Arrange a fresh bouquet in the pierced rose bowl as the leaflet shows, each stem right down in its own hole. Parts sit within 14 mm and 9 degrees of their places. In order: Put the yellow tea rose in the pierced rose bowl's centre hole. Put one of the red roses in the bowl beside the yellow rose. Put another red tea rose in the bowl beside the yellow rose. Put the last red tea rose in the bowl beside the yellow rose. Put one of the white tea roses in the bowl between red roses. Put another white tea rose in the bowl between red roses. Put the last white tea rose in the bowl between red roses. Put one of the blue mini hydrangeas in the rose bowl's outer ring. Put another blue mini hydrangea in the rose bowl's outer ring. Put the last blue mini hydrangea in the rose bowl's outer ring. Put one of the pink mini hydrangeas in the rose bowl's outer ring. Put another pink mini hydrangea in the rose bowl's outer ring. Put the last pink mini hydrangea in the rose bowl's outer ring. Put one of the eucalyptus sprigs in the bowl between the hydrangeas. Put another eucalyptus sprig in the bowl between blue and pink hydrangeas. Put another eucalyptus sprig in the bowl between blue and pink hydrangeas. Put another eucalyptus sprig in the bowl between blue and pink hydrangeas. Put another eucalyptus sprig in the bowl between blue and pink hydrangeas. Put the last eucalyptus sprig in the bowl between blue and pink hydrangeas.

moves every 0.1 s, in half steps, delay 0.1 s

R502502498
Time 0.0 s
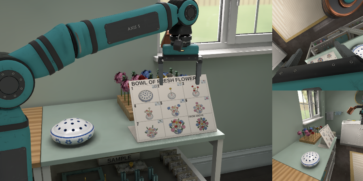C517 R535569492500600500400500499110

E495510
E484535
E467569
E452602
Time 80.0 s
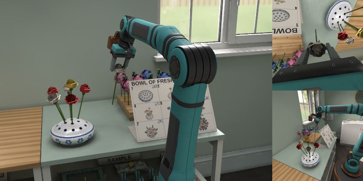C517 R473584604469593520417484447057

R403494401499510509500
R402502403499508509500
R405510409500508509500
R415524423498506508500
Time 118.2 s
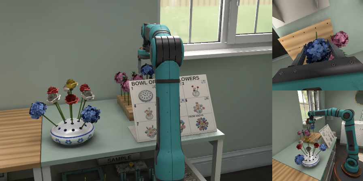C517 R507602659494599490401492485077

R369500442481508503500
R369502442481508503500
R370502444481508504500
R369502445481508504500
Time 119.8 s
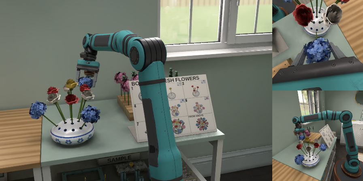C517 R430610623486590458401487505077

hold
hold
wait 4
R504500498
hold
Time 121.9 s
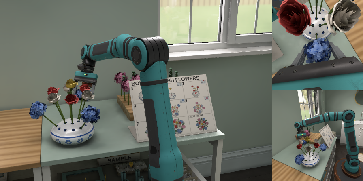C517 R428623613485589458401486506077

hold
hold
hold
R502502496500500500511
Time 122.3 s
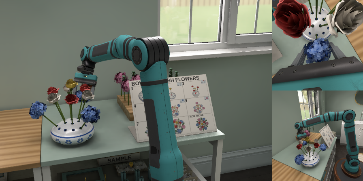C517 R428624613484589458401486506077

hold
hold
hold
R502492504
R505478514
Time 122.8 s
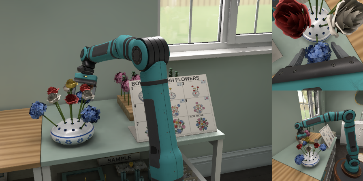C517 R428624613484589458401486506088

R508458528
R513440541
R525430553504498500500
R544428561510498497500
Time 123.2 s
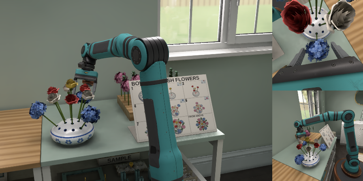C517 R429617618484589458401486506088

R570438568520496497500
R594450569528494495500
R611462571536492494500
R622470569540492493500
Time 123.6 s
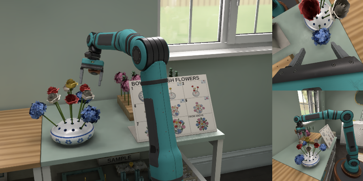C517 R441606630487594468401487502088

R627474569542492492500
R627480569544492490500
R628484569544492491500
R627488570544492492500
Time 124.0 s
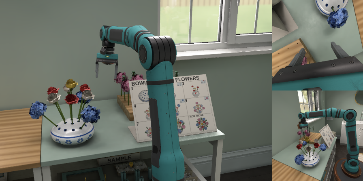C517 R462602642492599491400492495088

R620498565543492493500
R606512560537492493500
R580524547529494493500
R551530533519498494500
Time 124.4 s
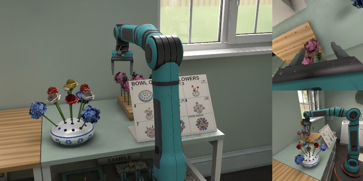C517 R479601652495599511401497489088

R524528517
R509518505504500498500
hold
hold
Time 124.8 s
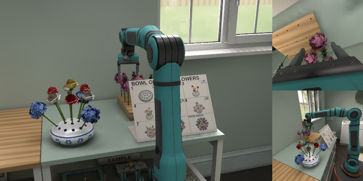C517 R486606657498598519401500488088

R500500498
hold
hold
R500514502502500500506
R498528504
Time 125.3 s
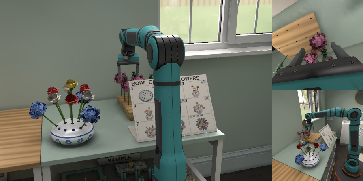C517 R486606657498598519401500488094

R497554510
R496570514
R498582516
R498578514
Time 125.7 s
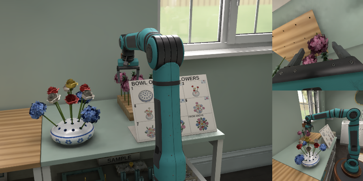C517 R485617660498598520401500488094

R499560508
R500540504
hold
R500508500
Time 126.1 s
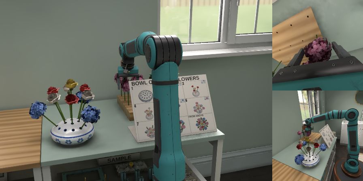C517 R485625661498598520401500488094

hold
hold
R502500498500500500479
hold
hold
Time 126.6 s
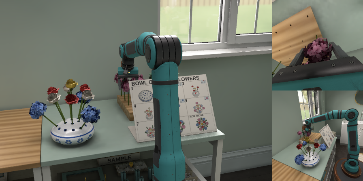C517 R485625661498598520401500488076

hold
R500492498
R500474498
R500452498
R500434498
